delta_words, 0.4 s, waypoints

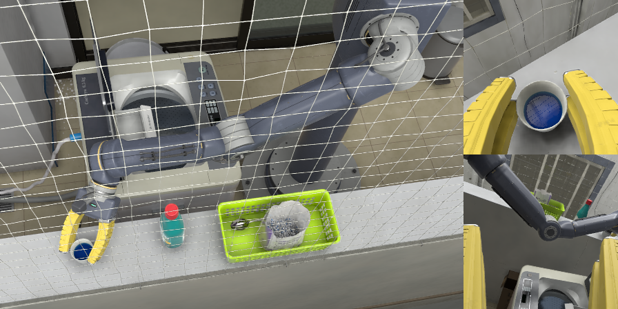R 111 1135 1139, 24 7 -97, -94 -22 -25, 110. L -243 1335 380, -30 53 -79, -94 0 35, 50. Camera 2365, 8 90 44, 100 -8 0

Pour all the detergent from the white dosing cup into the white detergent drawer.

R right 0 L right 23 up 32 away 39 cw 2 close 4
